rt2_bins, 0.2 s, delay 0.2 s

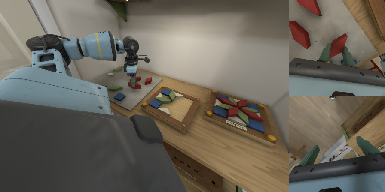R 411 -132 1062, 0 0 -100, 0 100 0, 110. L 313 586 887, 1 1 -100, -36 -93 -1, 35. Base. Head 68 39. Camera 181 80 1202, 29 72 -63, 93 -37 0

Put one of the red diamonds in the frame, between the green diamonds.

0 128 128 128 128 128 128 0 152 101 129 127 128 104 253 128 128 128 128 128
